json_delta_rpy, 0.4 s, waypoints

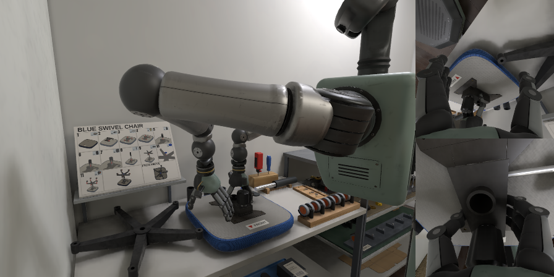R 531 -95 94, -5 8 -100, -35 -93 -6, 64, tips 0 -39 145, 23 41 146, 0 42 147, -23 43 147. L 461 165 187, 6 -16 -98, 93 37 0, 126, tips 0 76 145, 23 -74 147, 0 -74 147, -23 -74 147. Base. Camera -57 690 568, 69 -70 -17, -71 -70 -2

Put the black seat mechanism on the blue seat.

{"right": {"position": {"x": 0.2, "y": -0.2, "z": -5.8}, "rotation": {"roll": -0.2, "pitch": 0.1, "yaw": 0.0}, "grip": 0.53, "thumb": {"thumb_x": 0.0, "thumb_y": -1.1, "thumb_z": -0.1}, "index": {"index_x": 0.0, "index_y": 0.6, "index_z": 0.5}, "middle": {"middle_x": 0.0, "middle_y": 0.6, "middle_z": 0.5}, "ring": {"ring_x": 0.0, "ring_y": 1.5, "ring_z": -0.3}}, "left": {"position": {"x": 0.5, "y": 0.0, "z": 0.0}, "rotation": {"roll": 0.1, "pitch": 0.0, "yaw": 0.0}}, "base": {"forward": 0.1, "left": 0.0, "turn_left": 0.0}}
